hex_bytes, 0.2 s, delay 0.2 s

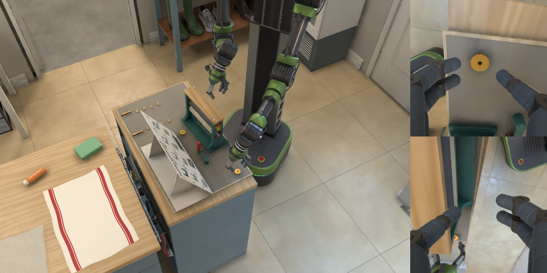R 31 1452 1398, 2 100 -4, 73 1 69, 43, tips 0 -31 145, 12 30 146, -12 30 146. L 124 1641 1097, 5 100 3, -87 5 -49, 44, tips 0 31 146, 12 -30 147, -12 -30 146. Base. Camera 2571, -2 79 62, 100 2 0

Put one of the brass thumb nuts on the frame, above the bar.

80B7FF809800800800A73800800800800800800800800800802813802800800800A5B800800800800800800800800800800800800
